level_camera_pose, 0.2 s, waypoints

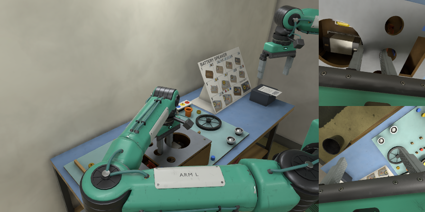R 445 364 857, 0 100 0, -95 0 -30, 110. L 21 579 668, 0 100 -1, -72 0 -70, 34. Base. Camera 716, 0 51 86, 100 0 0
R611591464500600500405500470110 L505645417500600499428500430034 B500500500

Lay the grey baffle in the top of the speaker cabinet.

L505646417500600500428500430024
